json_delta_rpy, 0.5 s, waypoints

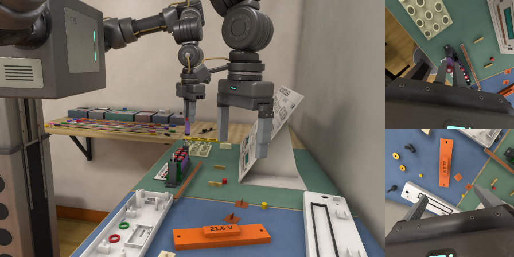R 570 -321 193, 0 -1 -100, -50 86 -1, 110. L 451 75 159, 0 1 -100, 60 -80 -1, 16. Camera 494 -833 337, -3 97 -23, 100 4 3

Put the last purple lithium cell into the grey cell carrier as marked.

{"right": {"position": {"x": 0.1, "y": 0.4, "z": 0.5}}, "left": {"position": {"x": 0.7, "y": -40.1, "z": -63.6}, "rotation": {"roll": -0.2, "pitch": 0.0, "yaw": 0.4}, "grip": 0.09}}
